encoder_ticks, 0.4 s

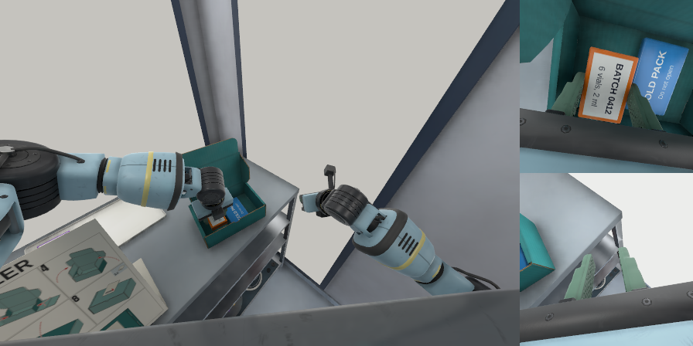R joints 31 36 -36 122 17 -79 41, 484 -204 120, 70 8 -71, 12 -99 0, 32. L joints 99 21 -117 95 73 -67 109, 477 115 65, 23 12 -97, 47 -88 0, 54. Torso joints 517. Base. Head -5 42. Camera 95 -7 599, 74 -6 -67, -9 -100 0
2405,2462,1634,3435,2242,1146,2515,32,3174,2285,714,3130,2879,1281,3289,54,517,0,0,2048,1992,2526

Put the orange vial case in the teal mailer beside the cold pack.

2405,2462,1634,3434,2242,1147,2515,32,3124,2266,693,3088,2839,1317,3299,52,518,0,0,2048,1993,2526
